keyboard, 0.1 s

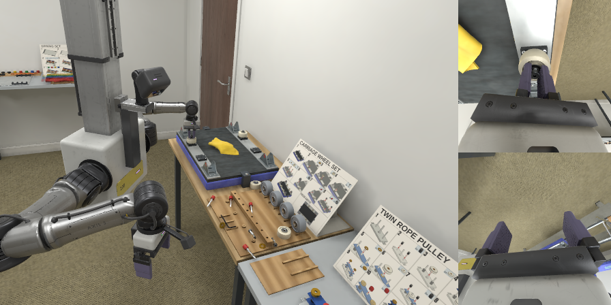R -148 617 590, 0 100 0, -23 0 -97, 94. L -171 806 1744, 0 100 0, -99 0 -15, 15. Base. Camera 932, 3 46 89, 100 -7 0

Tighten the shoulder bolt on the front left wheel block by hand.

L> e13 x15
